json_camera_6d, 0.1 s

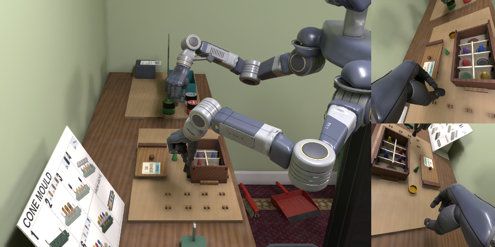R -26 -88 1630, -4 91 42, -46 36 -81, 15, tips 15 25 125, 15 68 126, 6 44 74, -10 40 66, -22 39 59. L 3 112 1265, 2 88 47, 59 37 -72, 0, tips 14 -36 125, 16 -56 126, 7 -44 67, -10 -41 59, -22 -41 54. Base. Camera 755, 4 -91 -42
{"right": {"position": [-0.026, -0.088, 1.630], "rotation": [0.888, 0.221, -0.403, -0.458, 0.356, -0.815], "gripper": 0.015, "thumb": [0.015, 0.025, 0.125], "index": [0.015, 0.068, 0.126], "middle": [0.006, 0.044, 0.074], "ring": [-0.010, 0.040, 0.066], "little": [-0.022, 0.039, 0.059]}, "left": {"position": [0.003, 0.112, 1.265], "rotation": [0.809, -0.291, 0.511, 0.587, 0.366, -0.722], "gripper": 0.000, "thumb": [0.014, -0.036, 0.125], "index": [0.016, -0.056, 0.126], "middle": [0.007, -0.044, 0.067], "ring": [-0.010, -0.041, 0.059], "little": [-0.022, -0.041, 0.054]}, "base": [0.000, 0.000, 0.000]}

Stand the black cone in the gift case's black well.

{"right": {"position": [-0.026, -0.088, 1.630], "rotation": [0.888, 0.221, -0.403, -0.458, 0.355, -0.815], "gripper": 0.016, "thumb": [0.015, 0.025, 0.125], "index": [0.015, 0.068, 0.126], "middle": [0.006, 0.044, 0.074], "ring": [-0.010, 0.040, 0.066], "little": [-0.021, 0.039, 0.060]}, "left": {"position": [0.035, 0.086, 1.297], "rotation": [0.831, -0.286, 0.478, 0.556, 0.374, -0.743], "gripper": 0.000, "thumb": [0.016, -0.044, 0.123], "index": [0.017, -0.048, 0.124], "middle": [0.007, -0.044, 0.067], "ring": [-0.010, -0.041, 0.060], "little": [-0.021, -0.040, 0.054]}, "base": [0.000, 0.000, 0.000]}
